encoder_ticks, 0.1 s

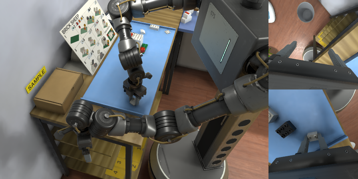R joints 79 12 -114 107 -68 -18 145, 402 -97 28, 0 0 -100, -62 78 0, 31. L joints 42 -8 0 69 -16 -113 21, 638 162 112, 0 0 -100, 0 -100 0, 110. Torso joints 804. Base. Camera 562 614 927, -14 -65 -75, -98 18 3
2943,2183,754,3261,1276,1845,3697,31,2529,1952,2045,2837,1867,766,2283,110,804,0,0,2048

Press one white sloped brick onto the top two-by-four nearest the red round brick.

2945,2183,755,3262,1275,1846,3698,0,2529,1952,2045,2837,1867,766,2283,110,804,0,0,2048
